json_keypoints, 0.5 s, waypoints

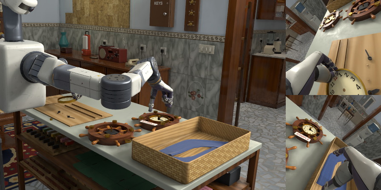R 523 -399 202, 0 0 -100, 100 0 0, 96, tips 15 -13 123, 24 106 124, 7 106 126, -9 40 66, -21 39 59. L 531 304 93, -5 6 -100, -63 77 8, 0, tips 15 -42 124, 21 -54 125, 4 -53 124, -12 -47 121, -28 -51 110. Base. Camera -479 -1292 599, 68 69 -25, 71 -70 3
{"right": {"points": [522.3, -398.4, 322.2, 464.5, -398.7, 202.1, 580.5, -398.4, 202.4], "thumb": [15.1, -12.5, 122.8], "index": [24.0, 105.8, 124.3], "middle": [6.7, 106.1, 125.5], "ring": [-9.5, 40.1, 65.9], "little": [-21.5, 39.0, 59.4]}, "left": {"points": [536.9, 296.7, 212.3, 525.1, 312.0, 93.4, 537.7, 296.6, 91.8], "thumb": [15.3, -42.1, 123.9], "index": [21.4, -54.1, 125.4], "middle": [4.3, -53.3, 124.1], "ring": [-12.3, -47.5, 121.1], "little": [-27.9, -51.3, 109.7]}, "base": [0.0, 0.0, 0.000]}

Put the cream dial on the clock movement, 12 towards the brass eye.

{"right": {"points": [521.7, -398.4, 322.3, 464.0, -398.7, 202.2, 580.0, -398.3, 202.5], "thumb": [15.1, -12.6, 122.7], "index": [24.1, 105.8, 124.5], "middle": [6.6, 106.3, 125.5], "ring": [-9.5, 40.1, 66.0], "little": [-20.9, 39.5, 60.0]}, "left": {"points": [493.6, 100.9, 212.3, 488.3, 119.4, 93.4, 493.6, 100.2, 91.9], "thumb": [19.7, -74.5, 105.8], "index": [19.3, -33.4, 115.3], "middle": [5.2, -44.6, 119.4], "ring": [-11.5, -45.2, 120.0], "little": [-27.8, -51.3, 109.7]}}
